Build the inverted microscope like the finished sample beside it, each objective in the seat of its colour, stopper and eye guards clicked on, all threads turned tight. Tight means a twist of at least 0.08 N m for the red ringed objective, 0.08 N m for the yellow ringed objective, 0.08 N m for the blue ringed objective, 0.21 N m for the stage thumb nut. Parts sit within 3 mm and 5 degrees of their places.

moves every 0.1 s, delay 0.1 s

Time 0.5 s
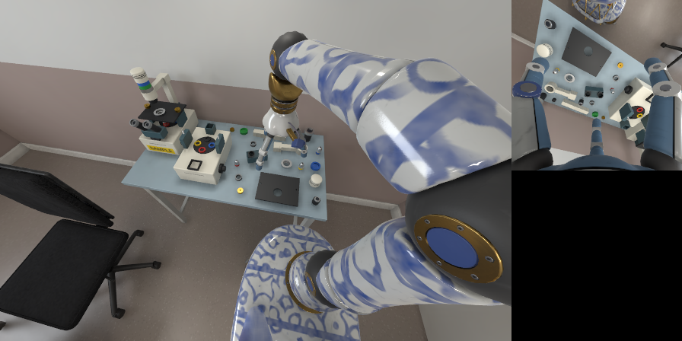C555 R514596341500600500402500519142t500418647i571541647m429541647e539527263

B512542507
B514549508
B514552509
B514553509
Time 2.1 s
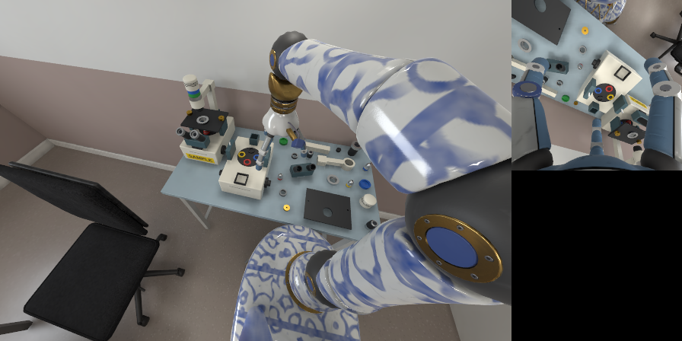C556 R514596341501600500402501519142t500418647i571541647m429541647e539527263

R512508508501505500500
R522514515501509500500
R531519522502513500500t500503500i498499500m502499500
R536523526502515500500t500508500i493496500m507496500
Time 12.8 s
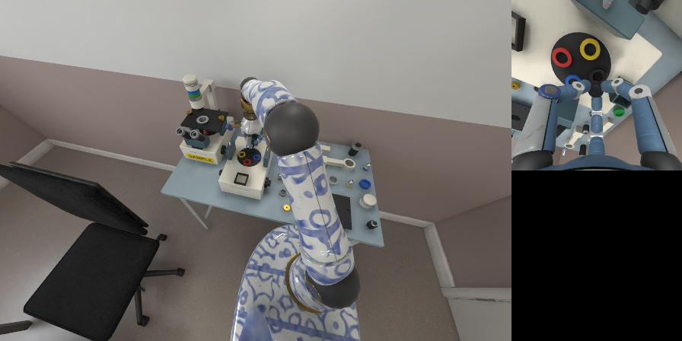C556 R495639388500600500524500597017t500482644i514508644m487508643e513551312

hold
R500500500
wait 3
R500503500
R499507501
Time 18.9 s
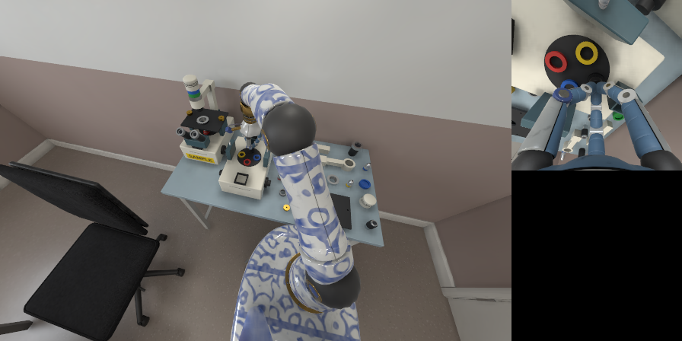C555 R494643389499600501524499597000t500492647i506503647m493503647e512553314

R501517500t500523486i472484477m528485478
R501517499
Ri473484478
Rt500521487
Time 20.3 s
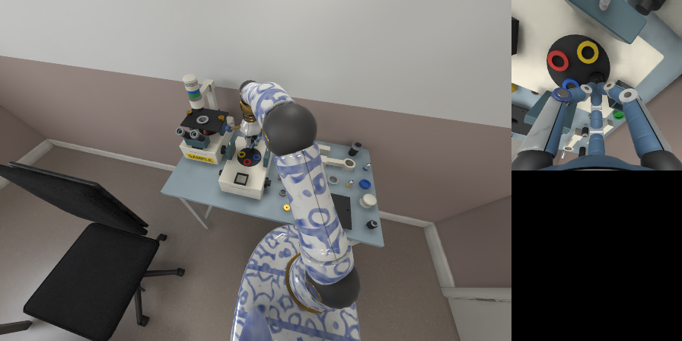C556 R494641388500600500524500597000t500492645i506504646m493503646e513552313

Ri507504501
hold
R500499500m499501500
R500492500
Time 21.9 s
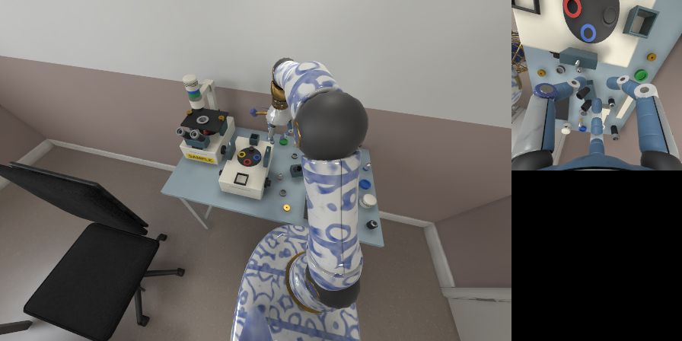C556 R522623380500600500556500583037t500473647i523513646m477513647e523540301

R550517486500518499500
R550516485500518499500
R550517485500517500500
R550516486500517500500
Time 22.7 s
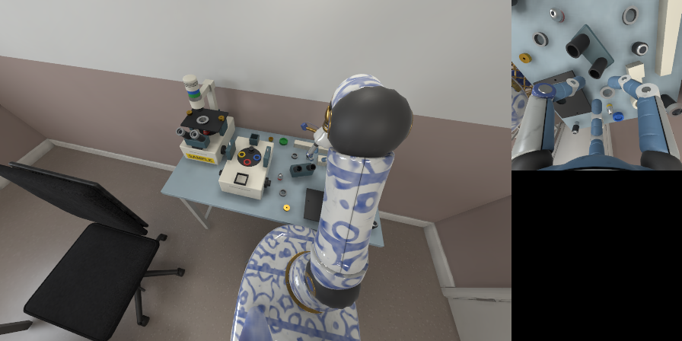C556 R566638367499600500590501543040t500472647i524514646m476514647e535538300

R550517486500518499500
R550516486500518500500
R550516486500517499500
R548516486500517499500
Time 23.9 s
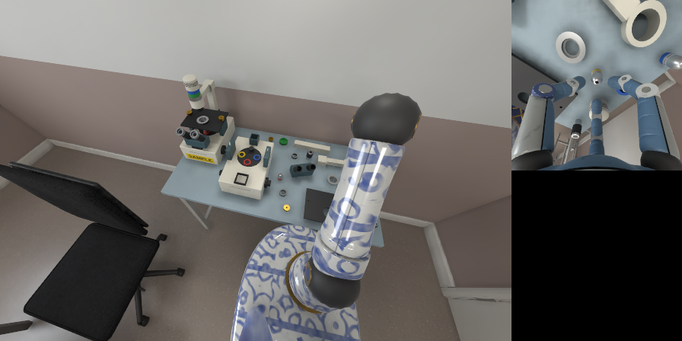C556 R608656354500600500600500493040t500472647i524514646m476514647e553548314

R500501500
hold
hold
hold
R501508498
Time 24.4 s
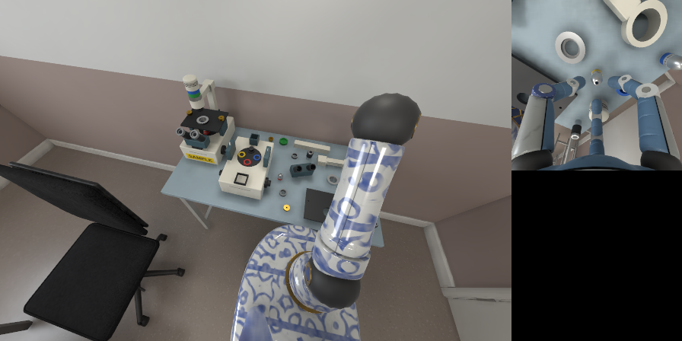C556 R608656354500600500600500493040t500472647i524514646m476514647e553548314

R501516497
R501520498
R501521499t500502500i499499500m502499500
R500517499t500506498i494497498m506496498
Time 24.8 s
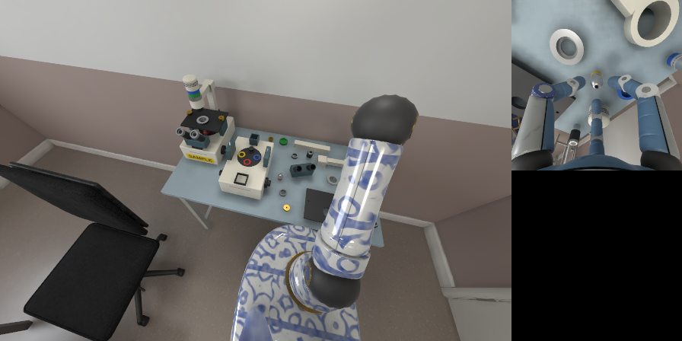C556 R609662353500600500600500493040t500472647i524514646m476514647e555551316

R500510499t500502500i499499500m501499500
R500505499
Rt500498501
Rt500499500
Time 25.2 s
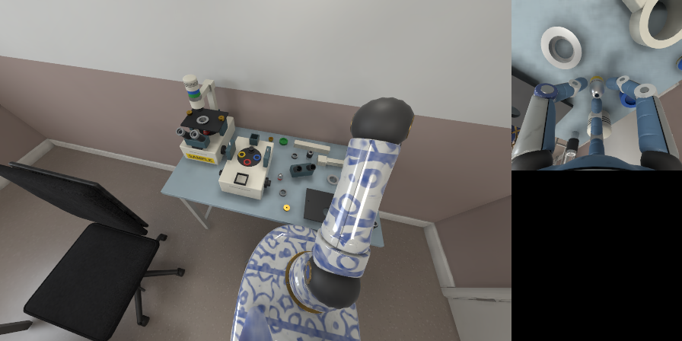C556 R609667353500600500600500493034t500475647i522513646m478512646e556553318

Rt500503500i498499500m502499500
Rt500505500i496498500m504498500
Rt500505500
Rt500505500i496498500m504498500
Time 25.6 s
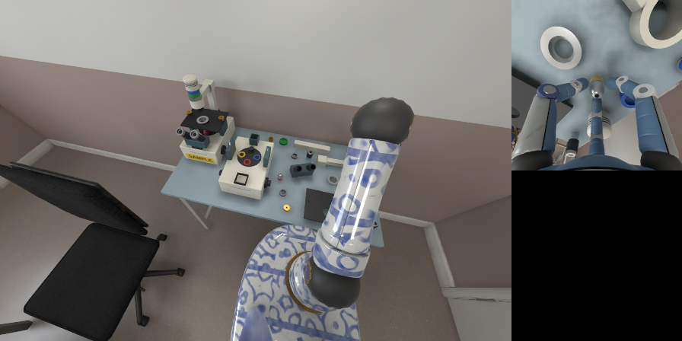C556 R609668353500600500600500493028t500479647i519511646m481511647e556553318

Rt500505500i496498500m504498500
Rt500505500i496498500m504498500
Ri496498500m504497500
Rt500505498i495497498m506497498
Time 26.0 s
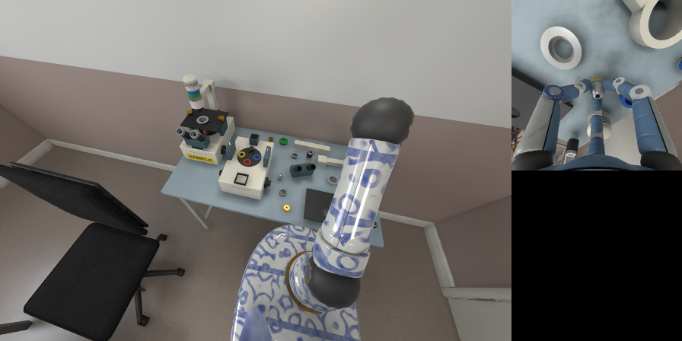C556 R609667353500600500600500493021t500483647i517510647m484510647e556553318

Rt500514493i483490490m517490490
Rt500523486i473484480m527484480
Rt500525485i471482478m530483477
Rm529483478
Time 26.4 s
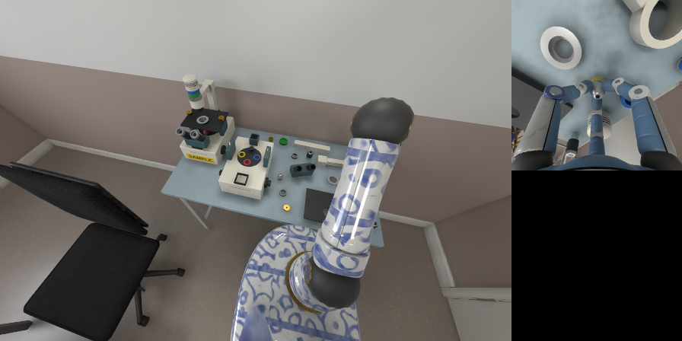C556 R609668353500600500600500493017t500485646i515509646m485509646e556553318

Rt500523486
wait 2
R500492500
R499482501
R496470501
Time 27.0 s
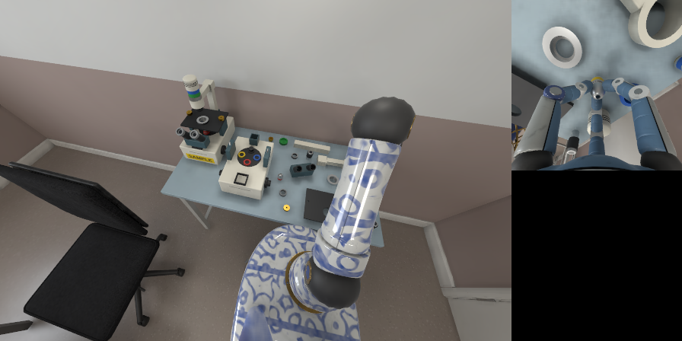C556 R609665353500600500600500493017t500485646i515509646m485508646e556552317

R492461502500498500500
R481462504500496500500
R471468506499494500500e477485484
R461475508499492500500
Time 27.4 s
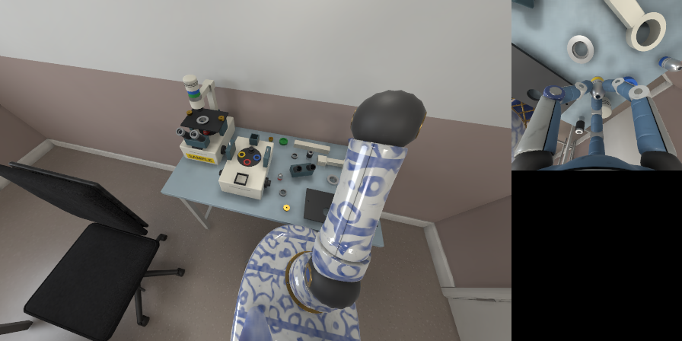C556 R603650355500600501600500497017t500485646i515509646m485509646e551545310

R453480510500491500500
R450482511500490500500
R449483511499490501500
R449483510499490501500
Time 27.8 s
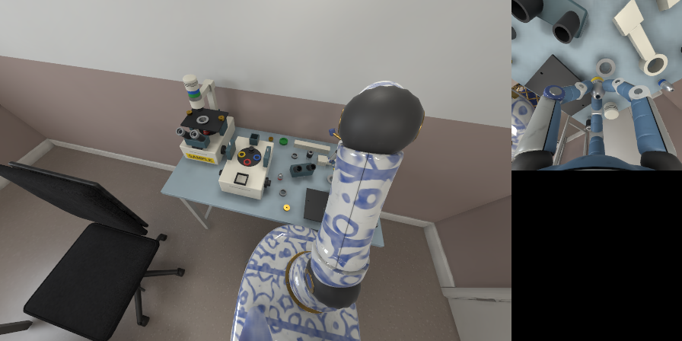C556 R582640359501600500599499511017t500485646i515509646m485509646e540539302

R450483511500490500500
R450482511500490500500
R450483511500490501500
R450483511500490501500
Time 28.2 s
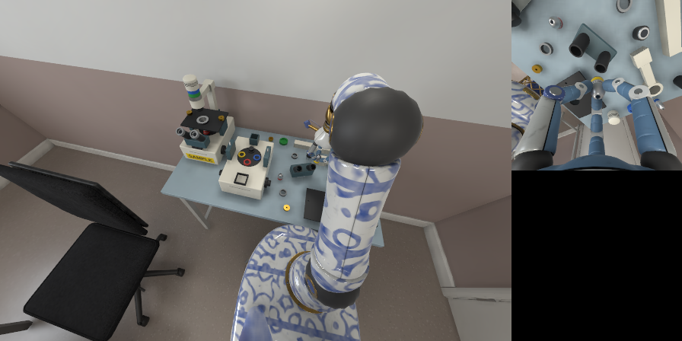C556 R560633364501600500596499526017t500485646i515509646m485509646e534536296

R450483511500490501500
R449482511500490501500m529484478
R449482510500490501500
R450483510500490500500
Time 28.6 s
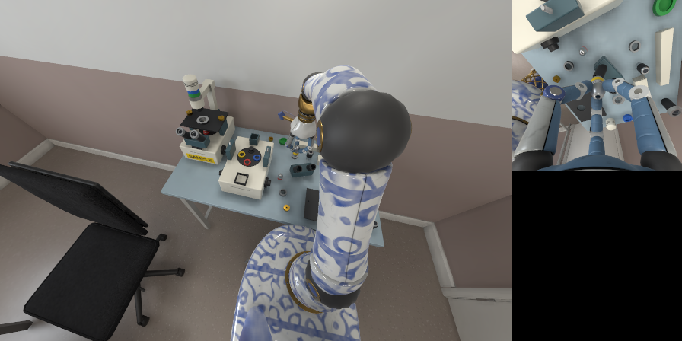C556 R537625369500600500591500541017t500485646i515509646m486509646e529535293

R450483511500490500500
R450483511500490501500e482506506
R450483510500490501500
R450483510500490500500
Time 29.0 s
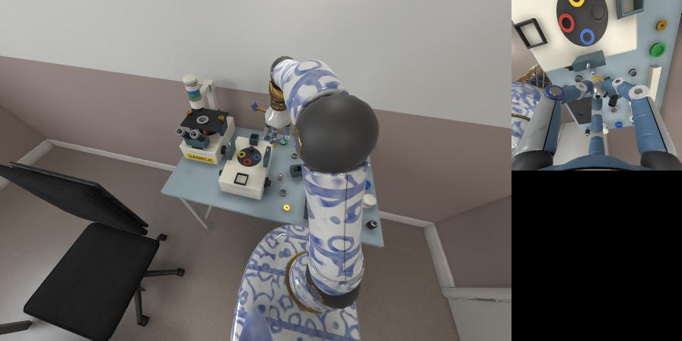C556 R512617375500600500583500556017t500485646i515509646m486509646e520538295

R451483511500490500500
R452486511500490501500
R455490510500491501500
R463502508500493501500
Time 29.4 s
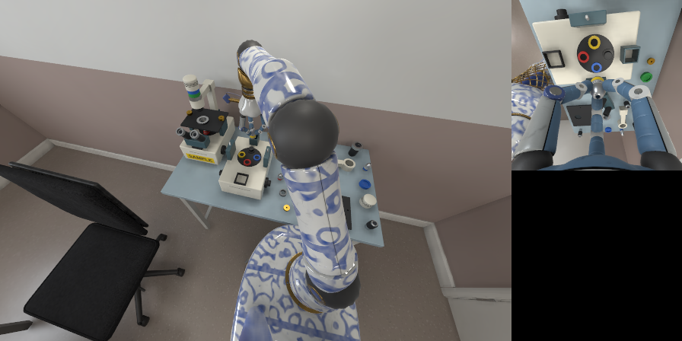C556 R493611379501600500575500567017t500485646i515509646m486509646e514542299

R473516505500495501500
R486531503500497500500
R495541501
R499540500
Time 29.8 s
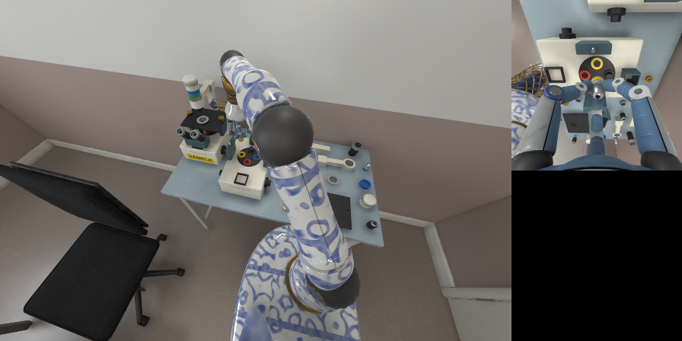C556 R483621381501600499570500571017t500485646i515509646m486509646e508548304

R500532500
R500521500
R501512500
R501505500
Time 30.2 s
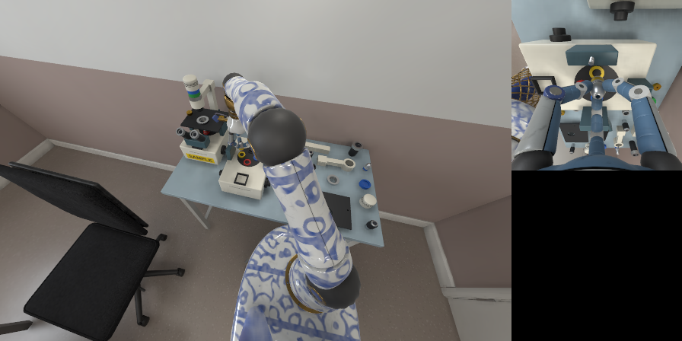C556 R483633381501600500570500572017t500485646i515509646m486509646e506550306

R500502500
hold
hold
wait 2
R500504499501500501500
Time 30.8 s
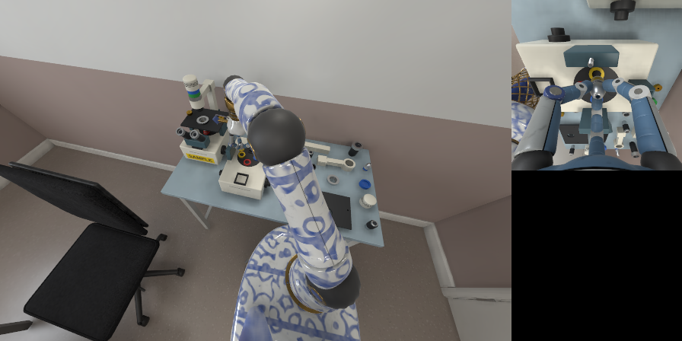C556 R483634382500600500570500572017t500485646i515509646m486509646e506550307

R501508499501500502500
R501511498501500502500
R500513498500500502500
R500511499
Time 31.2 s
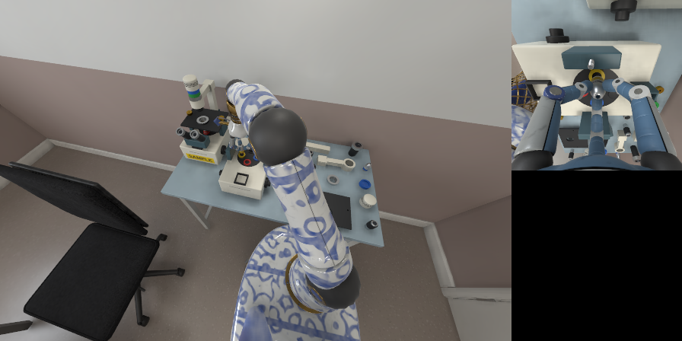C556 R483638381498600501570501571017t500485646i515509646m486509646e507550306

R500508500
R500505500
R500503500
hold
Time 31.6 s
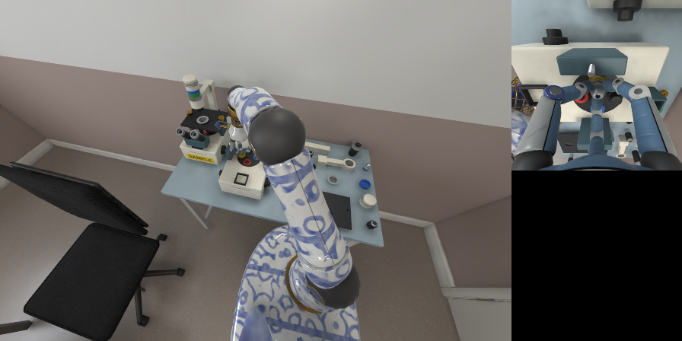C556 R483642381497600501570501572017t500485646i515509646m486509645e506551307

hold
R500502500500507500500i471482478m528485480
R500501500500512500500
R500499500500509500500
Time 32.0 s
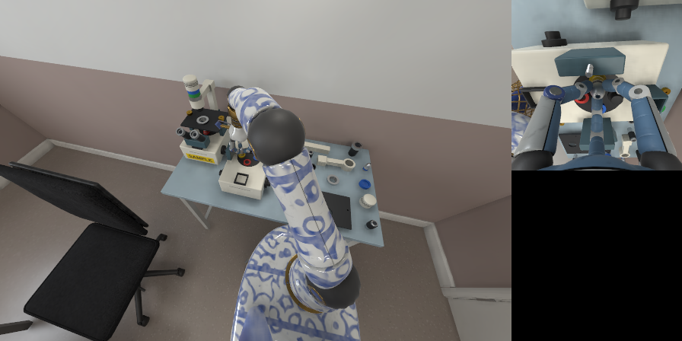C556 R483642381497600501575501567017t500485646i516509646m486509645e506551307

R500497500
R500496500
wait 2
R500498500t500512494i484491490m515491491
R500500500t500501500i499500500m501500500
Rt500499500i501500500m500501500
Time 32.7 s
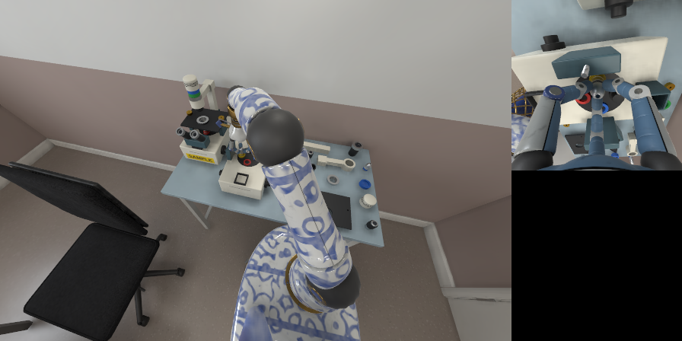C556 R483641381497600501578501563021t500483647i517510646m484510646e506551307

Rt500499500i501500500m499501500
Rt500498499i501500499m499501499
Rt500498499i502501499m498501499
Rt500493500i505503500m495503500
Rm495502501
Ri502501501m497501501
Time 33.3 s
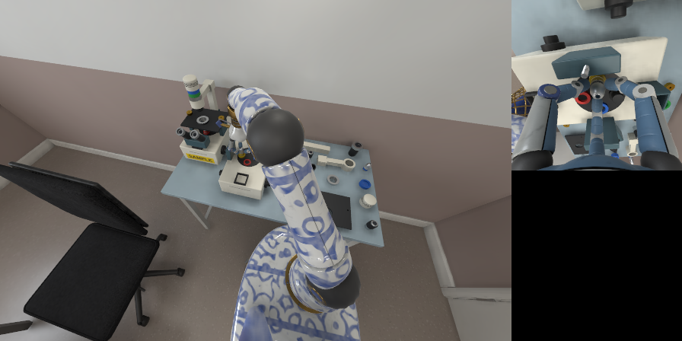C556 R483641381497600501578501563030t500478646i521512646m481512646e506551307

R501499500500499500500
R504496499499493499500
R508494498499488497500
R513498501499492498500
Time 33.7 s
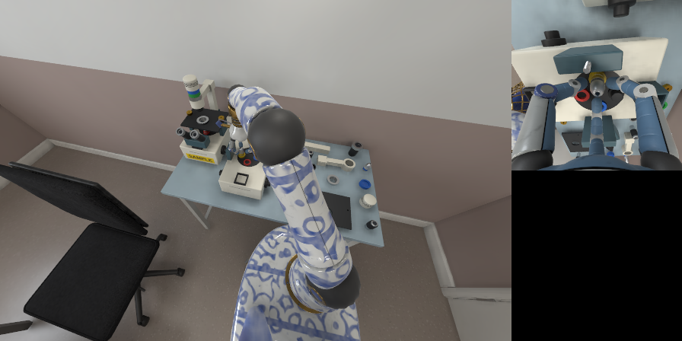C556 R484640381499600500573501568034t500475646i522512647m479513646e506551307

R515503506500497499500
R501503517
R485500524500500500500
R483499512t500508498
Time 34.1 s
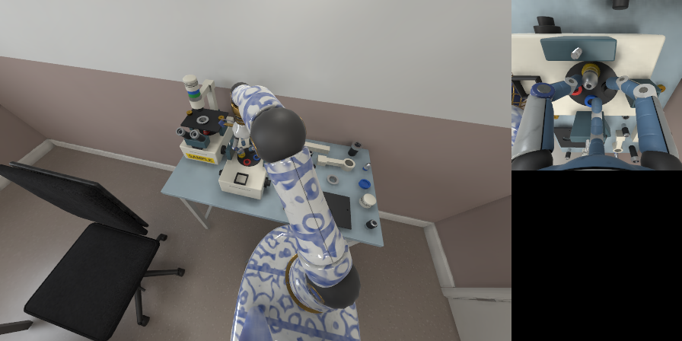C555 R485640386500600500569500572039t500467648i522512647m479513646e506555312

R492498490t500510498
R501495480t500506498
R509498485t500503499
R515502495t500499500e503494494
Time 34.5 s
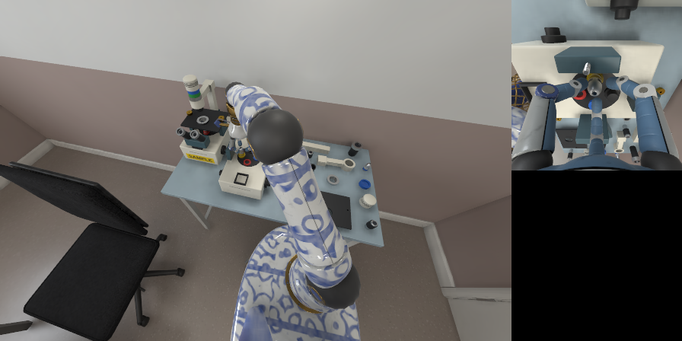C556 R484640382500600500570500572032t500477646i522512647m479513646e506552308

R516504504
R501503518t500498501
R486501525
R482499512
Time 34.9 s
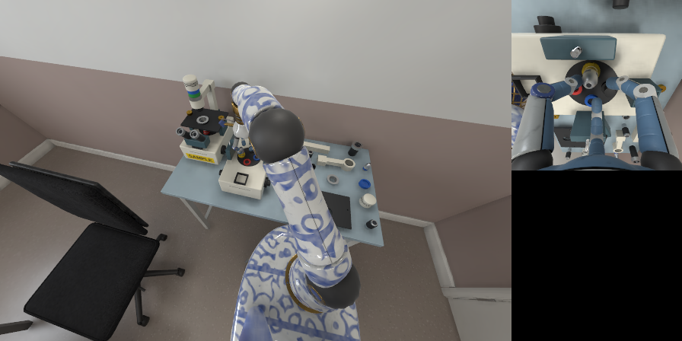C555 R486640385500600499569501572040t500466649i522512647m479513646e506552310

R491498491t500511497
R501496480t500507498
R509498485t500503499
R515502495t500499500
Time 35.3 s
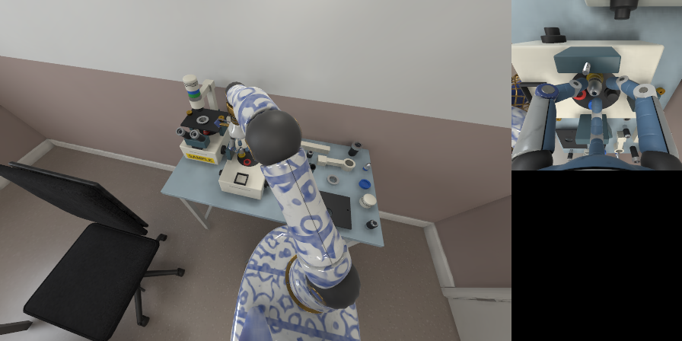C556 R484640382500600500570500572032t500477646i522512647m479513646e505552308

R515504504
R501503518t500498501
R486501525
R483500512
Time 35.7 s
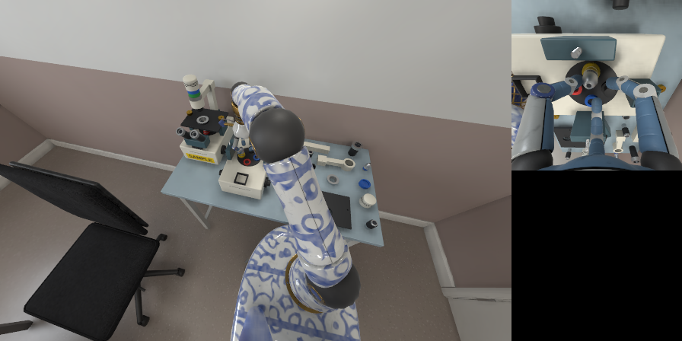C555 R486640385500600499569501572040t500466649i522512647m479513646e507552310

R491498490t500511497
R501495480t500507498
R509498485t500503499
R515502496t500499500
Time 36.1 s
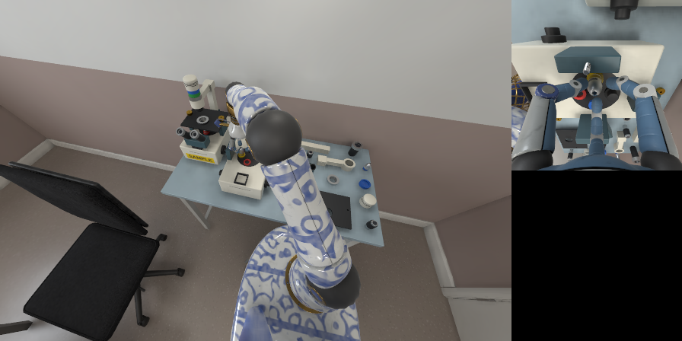C555 R484640382500600500570500572032t500477646i522512647m479513646e505552308

R515504504
R501503517t500498501
R486501525
R483500512
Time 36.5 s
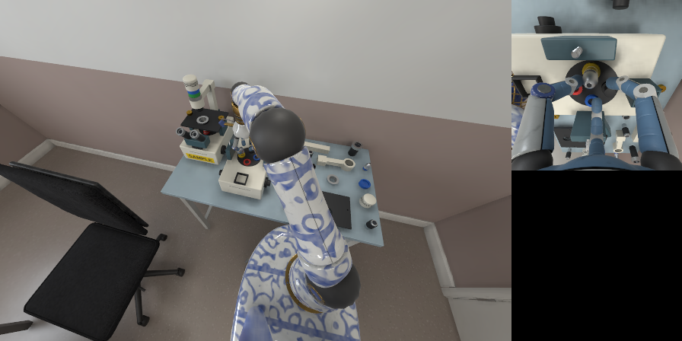C555 R485640386500600500569501572039t500467649i522512647m479513646e506555312

R491499491t500510497
R501495480t500507498
R508498485
R515502495t500499500
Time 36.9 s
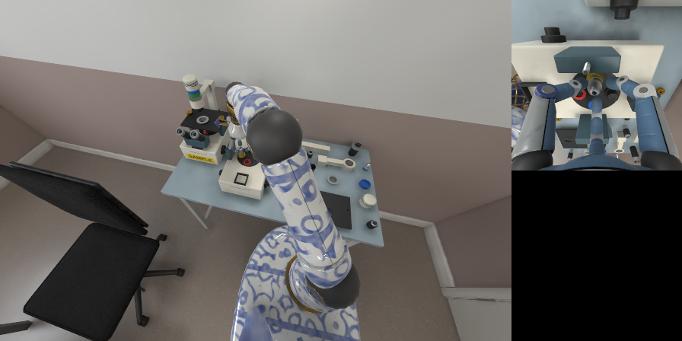C556 R484640382500600500570500572032t500477646i522512647m479513646e506552308

R515504504
R501503518
R486501525
R483500512
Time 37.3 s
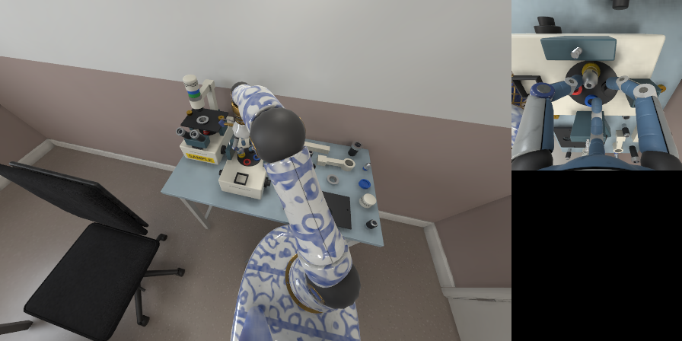C555 R485640387500600500569501572039t500467648i522512647m479513646e506555312

R490498491t500510498
R496495486t500507499
R498498494t500503500
Rt500499500
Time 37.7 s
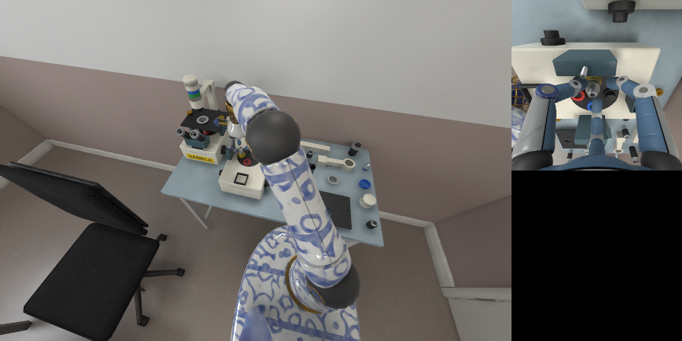C555 R482639383500600500570500572032t500477646i522512647m479513646e505553309

hold
Rt500498500
hold
R503500497
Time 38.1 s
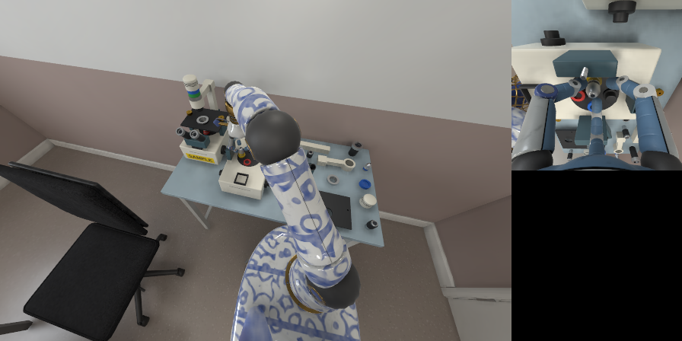C556 R482640383500600500570500572033t500475646i522512647m479513646e505553309

R508500492
R513500493
R517503499
R509504511
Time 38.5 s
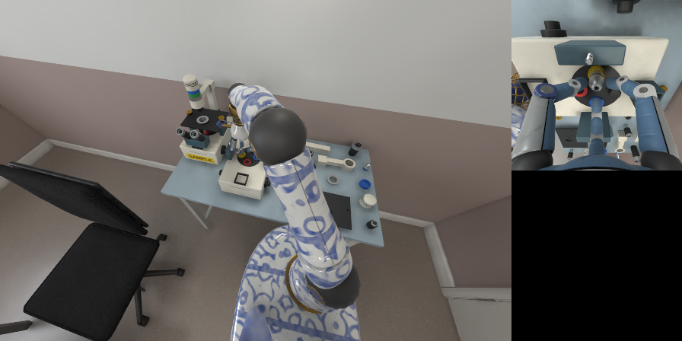C556 R487640381500600500570500572034t500475646i522512647m479513646e508550307

R491502523
R482499520
R487499501t500510498
R497496483t500508498
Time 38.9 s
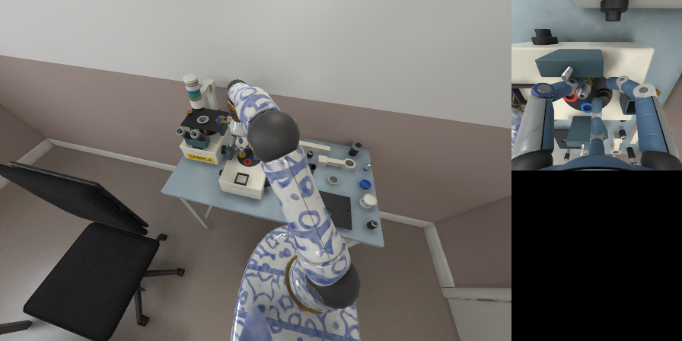C556 R483640385500600499570500572034t500474647i522512647m479513646e505555310

R505496481t500505499
R512501490t500501500
R517504499t500498500e503496498
R509503511
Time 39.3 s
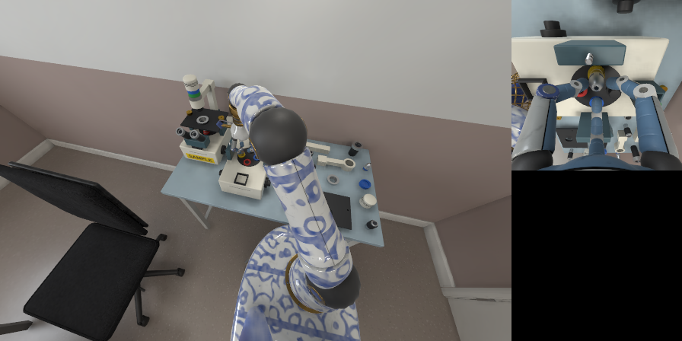C556 R486640381500600500570500572032t500477646i522512647m479513646e507550307

R492502524
R483500520t500502500
R486499500t500510498
R496496483t500509498
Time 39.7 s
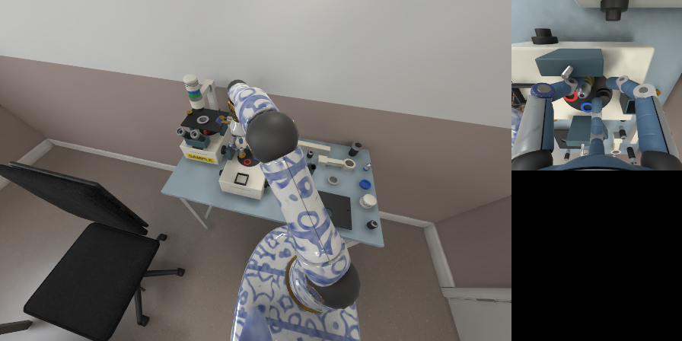C556 R484641386500600499570500572036t500471647i522512647m479513646e505555311

R505496481
R512501491t500501500
R517504500t500498501
R509504511
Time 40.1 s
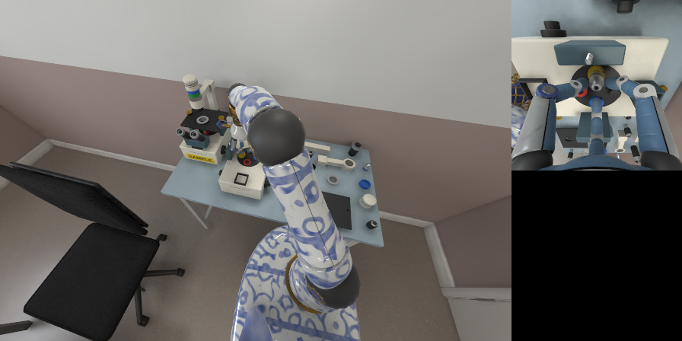C556 R486640381500600500570500572032t500477646i522512647m479513646e506550307

R492502523t500499500
R483500520
R487499501t500510497
R496496483t500509497
